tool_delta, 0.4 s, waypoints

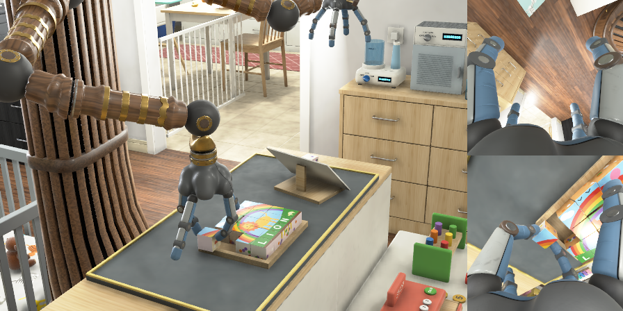R -87 730 1347, 0 100 1, 87 0 -49, 36, tips 0 -28 179, 132 0 168, 0 28 179, -138 0 165. L 384 511 2456, 0 100 0, -39 0 -92, 195, tips 0 110 179, 110 0 179, 0 -110 179, -110 0 179. Base. Camera 801, -1 37 93, 100 4 0

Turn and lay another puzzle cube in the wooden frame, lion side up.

R501506457495500476485t500503499i500500500m500495498r499500499 L500500500500500500500 B500500500
